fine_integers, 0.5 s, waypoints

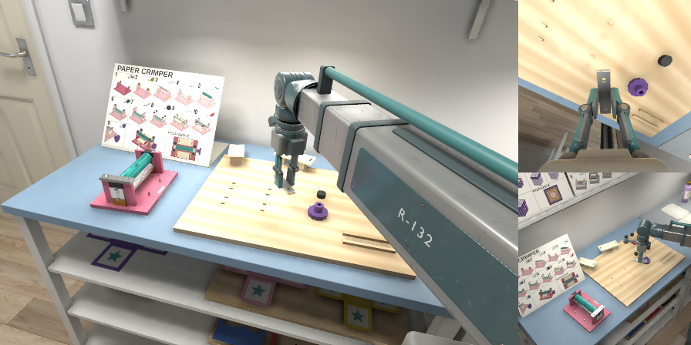R 343 -538 120, 0 0 -100, -82 -58 0, 19. Base. Camera 279 109 529, 17 -84 -52, -97 -23 5
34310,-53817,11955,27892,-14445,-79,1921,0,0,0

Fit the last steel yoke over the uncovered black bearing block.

54941,-58068,13983,30574,-7151,14,0,-25,5,-1
